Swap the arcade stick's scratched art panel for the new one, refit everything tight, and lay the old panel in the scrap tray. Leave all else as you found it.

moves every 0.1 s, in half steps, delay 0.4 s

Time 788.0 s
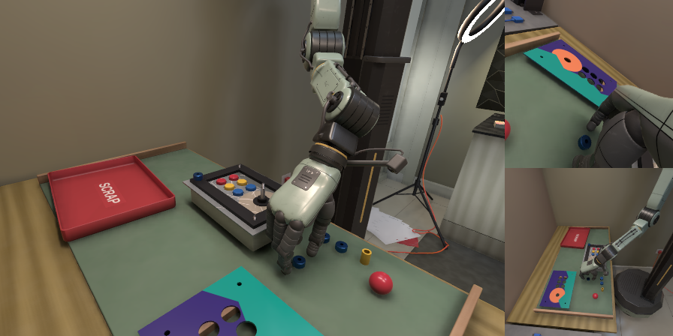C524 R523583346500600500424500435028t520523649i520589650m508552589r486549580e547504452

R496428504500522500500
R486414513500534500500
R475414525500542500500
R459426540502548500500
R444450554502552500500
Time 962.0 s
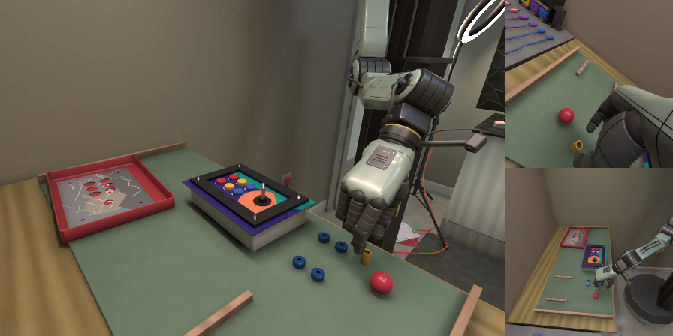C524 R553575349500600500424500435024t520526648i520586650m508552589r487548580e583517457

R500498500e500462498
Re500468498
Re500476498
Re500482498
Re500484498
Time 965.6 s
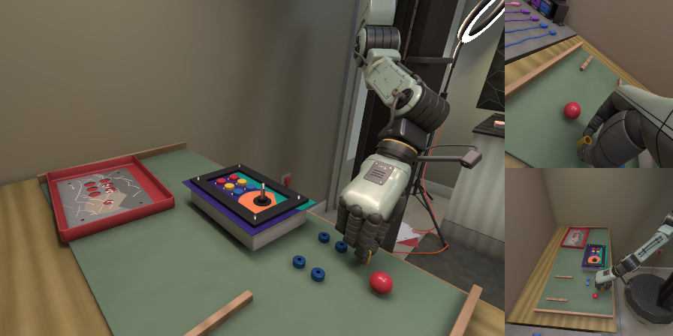C524 R553581349500600500424500435001t520541648i521571650m508552584r487548574e583500454

R498458502i501492497m500500496r500501497
R492434506
R482420511
R461422523m500502498r500502498
R439434538
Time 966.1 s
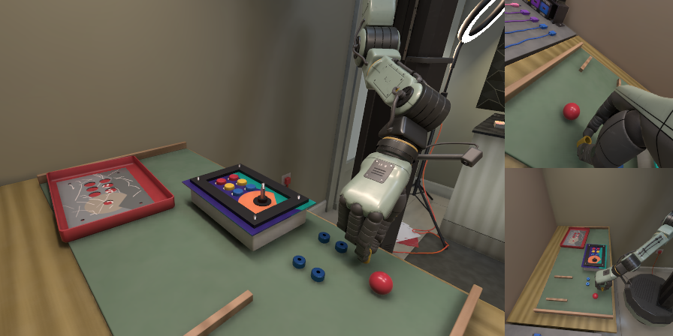C524 R553576349500600500424500435001t520542648i521571650m508552579r487549570e583501456

R418456551
R404474558
R400486562
R400488562
R398488562
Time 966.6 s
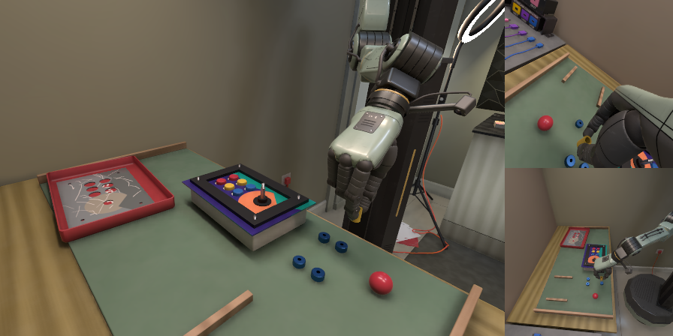C524 R543558355500600500424500435002t520541648i521571649m508554575r487552567e580504464

R404488558
R436494542
R467498521
R488504506
R500508500
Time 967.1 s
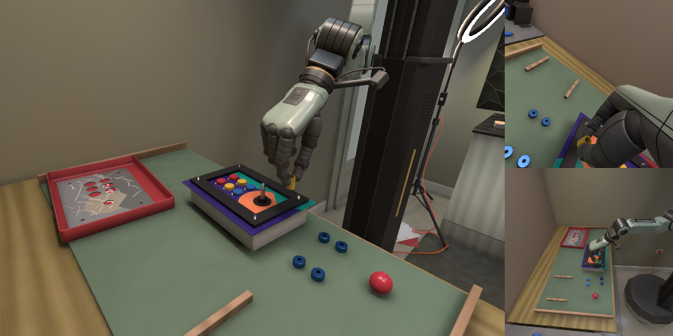C524 R512554373501600500424500435002t520541648i521571649m508554575r487552567e573506472

R502508500
R500504500
R500502500
hold
hold
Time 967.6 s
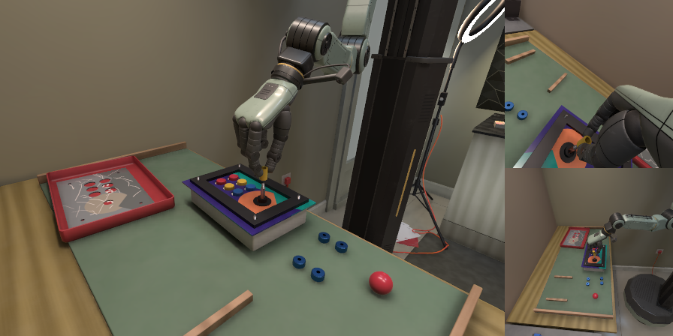C524 R508555376500600500424500435002t520541648i521571649m508554575r487552567e572506473

hold
R500502498
R498506498
R498510498
R500514500
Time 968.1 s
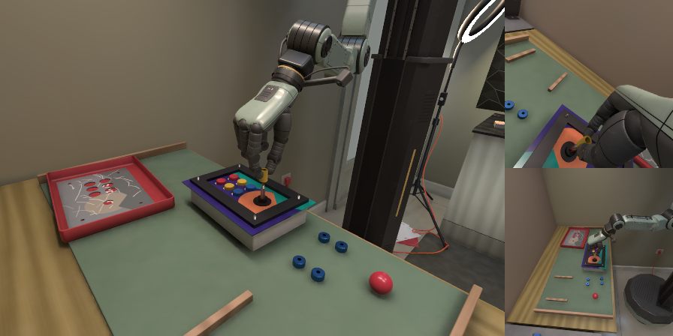C524 R508555376500600500424500435002t520541648i521571649m508554575r487552567e572506473

R502516502
R502520502
R500522500
R500522500
R500520500
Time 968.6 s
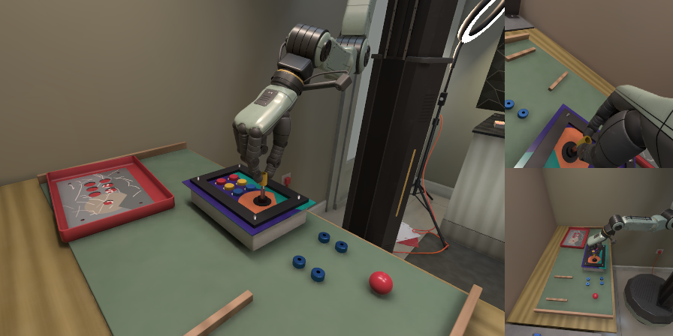C524 R508558376500600500424500435002t520541648i521571649m508554575r487552567e572506473

R500516500
R500510500
R500506500
R500504500
hold
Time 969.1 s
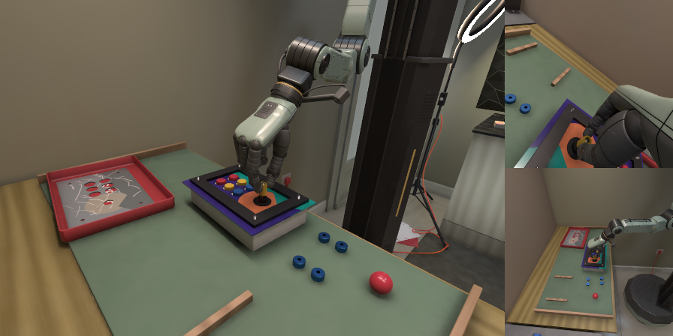C524 R508564376500600500424500435002t520541648i521571649m508554575r487552567e572506473

hold
hold
Rt500504499i500496499
Rt500501500i500499500
Rt500499500i500501500
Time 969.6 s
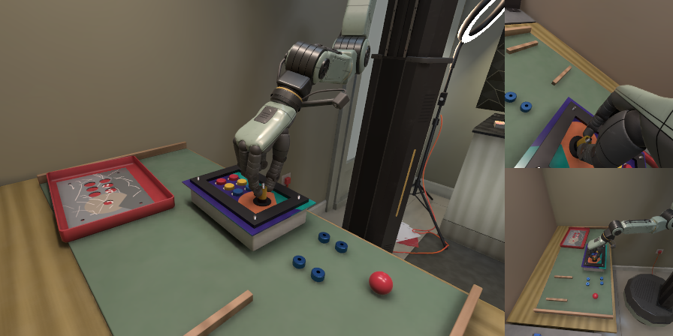C524 R508565376500600500424500435004t520540648i521572650m508554575r487552567e572506473

hold
Rt500499500i500501500
Rt500499500i500501500
Rt500494500i499505500m500500501r500500501
Rt500490500i499510500m500500502r500498505
Rt500487500i498513500m500498508r500498506
Rt500489500i499511500m500498510r500499506
Rm500500507r500499507
Ri500503500m500500507r500499506
Rr500498505
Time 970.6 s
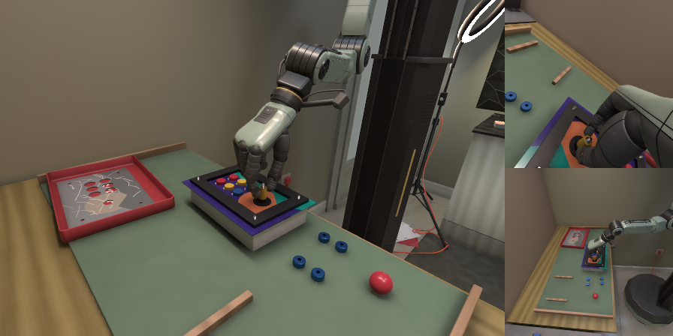C524 R508565376500600500424500435015t520533648i520579650m508554577r487551570e572506473

Rm500500503
Rm500500501
R500496500
R500486500
R500472500
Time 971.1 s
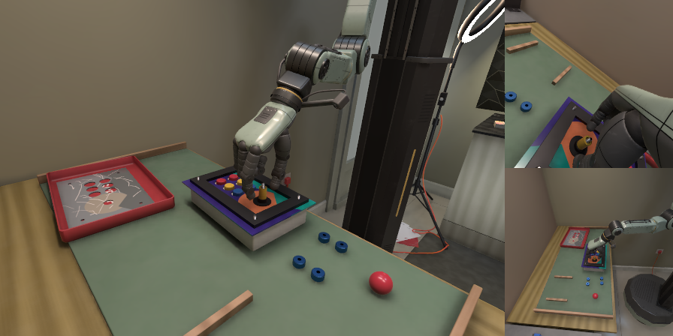C524 R508565376500600500424500435027t519524648i520589650m508552589r487548579e572506473

R502468498
R506470492
R517474471
R534476441
R549482416
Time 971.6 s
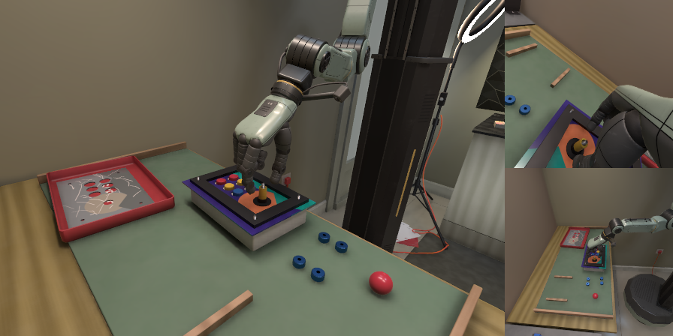C524 R508560376500600500424500435028t519524648i520589650m508552589r487548579e572506473

R556490404
R558504402
R555516408
R545534424
R534554445
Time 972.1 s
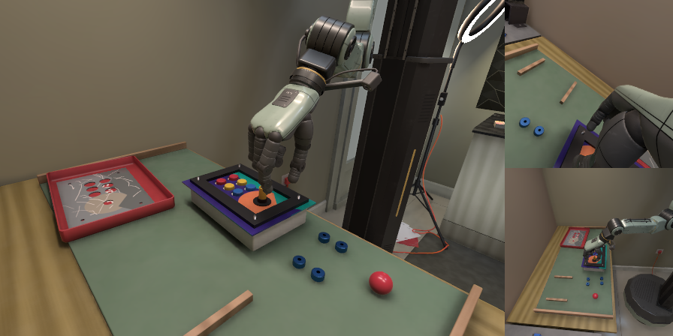C524 R518555358500600500424500435028t519524648i520589650m508552589r487548579e572502461

R521566465
R509566482
R504554494
R500540500
R498524502e498488492
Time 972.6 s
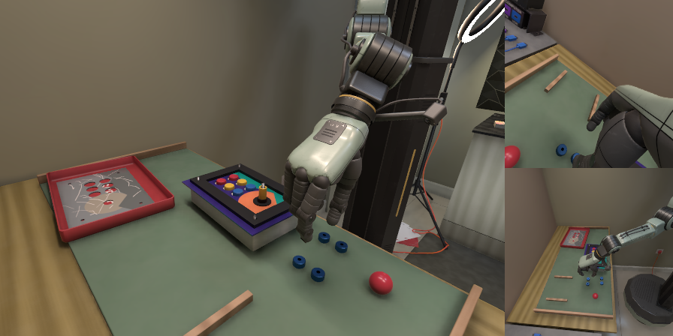C524 R530568339500600501424501435028t519524648i520589650m508552589r487548579e572493444

R498510502
hold
hold
hold
hold
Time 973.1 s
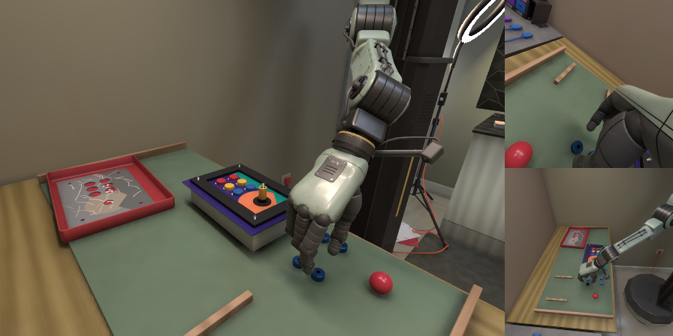C524 R530576338500600500424500435028t519524648i520589650m508552589r487548579e572489440

R504500502 B501500500
R506500502 B503500500
R508500502 B505500500
R510500504 B506500500
R514500505 B507500500
R516500505 B508500500
R518500505 B510500500
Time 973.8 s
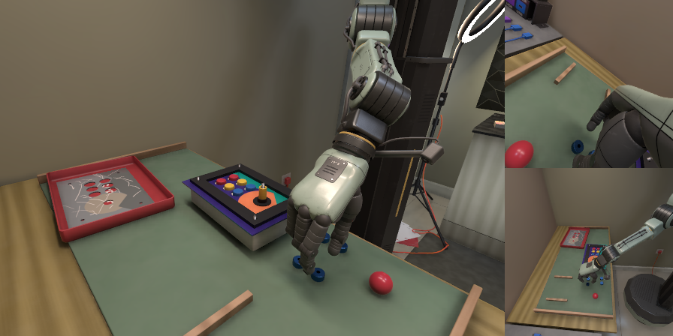C524 R530575338500600500424500435028t519524648i520589650m508552589r487548579e571490440

R520500505 B511500500
R522500505 B512500500
R524502507 B512500500
R524500507 B513500500
R526498507 B514500500
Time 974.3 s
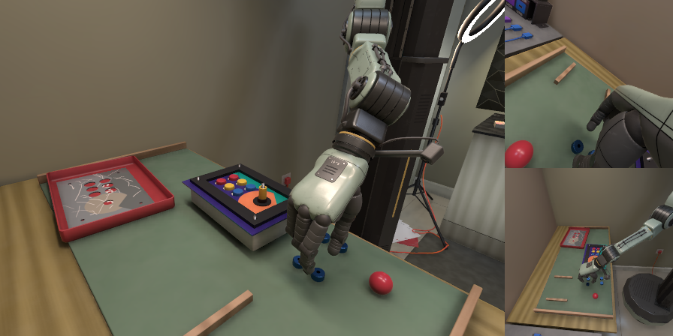C524 R530575338500600500424500435028t519524648i520589650m508552589r487548579e569493442

R528500509 B515500500
R528502509 B516500500
R530500507 B516500500
R530500509 B516500500
R530500511 B516500500
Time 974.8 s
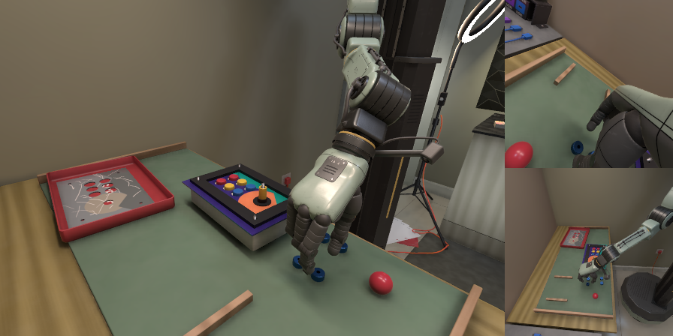C524 R530575339500600500424500435028t519524648i520589650m508552589r487548579e565495443

R532498509 B516500500
R532500509 B516500500
R528500507 B516500500
R528500507 B516500500
R528500509 B515500500
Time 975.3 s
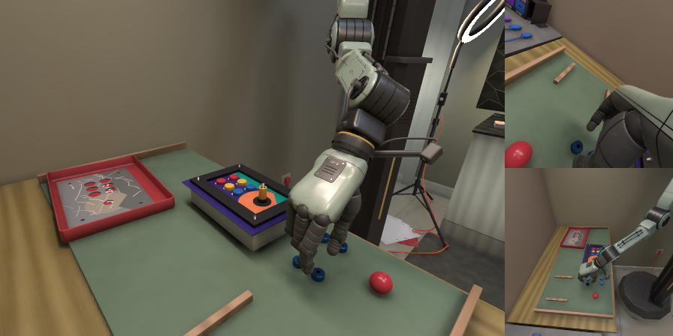C524 R530575339500600500424500435028t519524648i520589650m508552589r487548579e560498445

R526502509 B514500500
R526500507 B513500500
R524498505 B513500500
R522500505 B512500500
R520502505 B511500500
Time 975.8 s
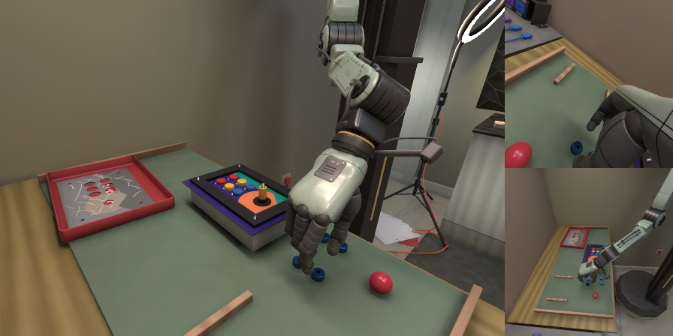C524 R530575339500600500424500435028t519524648i520589650m508552589r487548579e555500446

R518500505 B509500500
R516500505 B508500500
R514500505 B507500500
R510498504 B506500500
R506498502 B504500500
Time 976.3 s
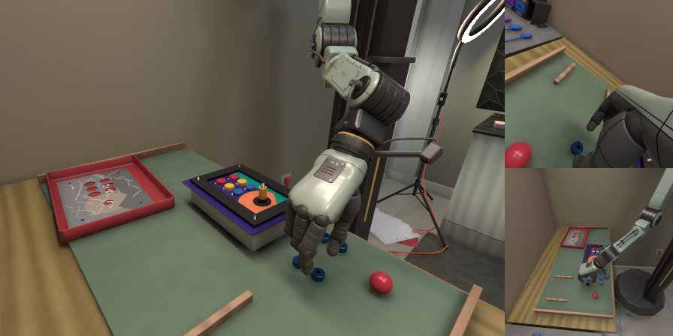C524 R530576338500600500424500435028t519524648i520589650m508552589r487548579e551501446

R504500502 B503500500
hold
R502500500
hold
hold
